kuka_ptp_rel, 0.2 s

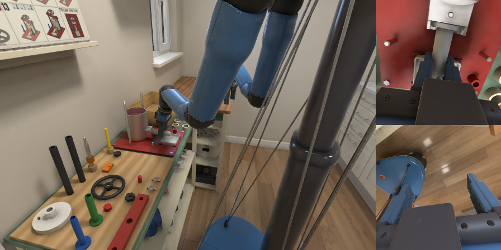R joints 46 1 114 0 -115 -46, 323 -467 142, 0 0 -100, 0 -100 0, 94. L joints -34 20 73 -8 -86 51, 516 -36 56, 17 6 -98, 30 -95 0, 23. Torso joints 803. Base. Camera -52 629 557, 47 -75 -47, -85 -53 1

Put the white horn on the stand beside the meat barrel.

L: PTP_REL {A1 -0.12, A2 0.08, A3 -1.16, A4 -0.03, A5 1.05, A6 0.27}
L: GRIP(0.5)
